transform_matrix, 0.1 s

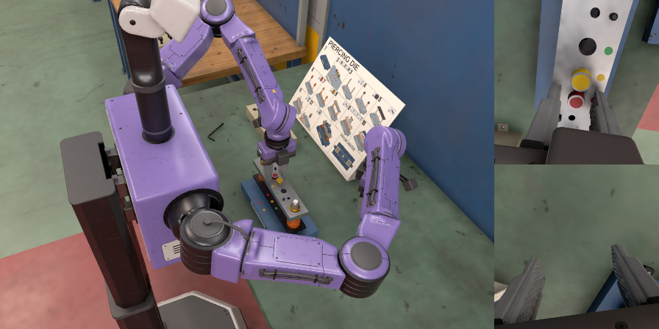R 540 -140 153, 0 0 -100, -81 -59 0, 72. L 357 53 142, 0 -1 -100, -100 -3 0, 34. Base. Camera -37 -735 1077, 26 65 -71, 93 -37 -1
right matrix: 0.590 -0.807 0.002 0.540 -0.807 -0.590 -0.005 -0.140 0.005 0.001 -1.000 0.153; gripper: 0.072
left matrix: 0.029 -1.000 -0.001 0.357 -1.000 -0.029 -0.005 0.053 0.005 0.001 -1.000 0.142; gripper: 0.034
base: 0.000 0.000 0.000

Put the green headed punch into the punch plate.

left matrix: 0.029 -1.000 -0.001 0.357 -1.000 -0.029 -0.006 0.054 0.006 0.002 -1.000 0.152
